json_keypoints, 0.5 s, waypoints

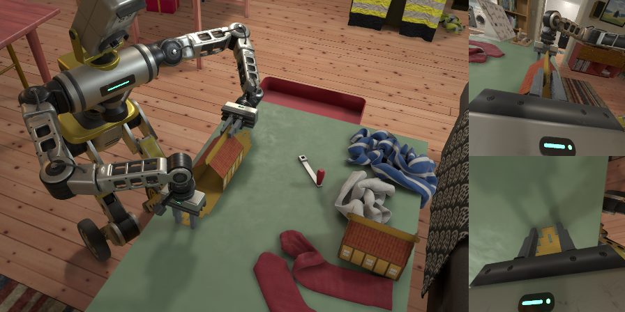R 519 -73 732, 0 0 -100, -91 -40 0, 38. L 403 183 838, 40 -91 -1, -91 -40 0, 14. Base. Camera 1144 -462 1663, -54 49 -68, 67 74 0
{"right": {"points": [519.4, -72.8, 852.0, 545.8, -61.3, 732.0, 493.1, -84.6, 732.0]}, "left": {"points": [354.6, 293.3, 839.8, 387.5, 176.6, 838.2, 418.7, 190.4, 838.3]}, "base": [0.0, 0.0, 0.000]}

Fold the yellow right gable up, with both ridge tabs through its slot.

{"right": {"points": [519.6, -73.1, 848.8, 545.9, -61.5, 728.8, 493.2, -84.8, 728.8]}, "left": {"points": [356.0, 293.8, 838.9, 392.3, 178.8, 836.8, 414.4, 188.3, 836.8]}, "base": [-0.5, -0.1, 0.000]}
